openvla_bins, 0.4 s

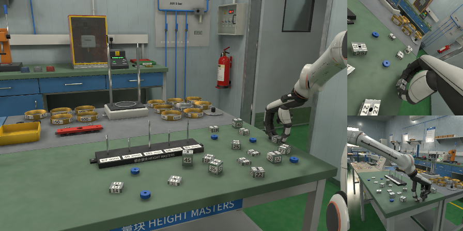R 422 83 1171, 9 94 32, -41 -26 87, 32, tips 21 39 177, 34 92 178, 9 93 178, -14 57 94, -30 56 85. Base. Camera 1219, 1 -96 -29

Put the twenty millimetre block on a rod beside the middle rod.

128 128 128 128 128 128 26 131 153 119 126 117 124 127 115 123 128 128 125 128 129 124 128 128 128
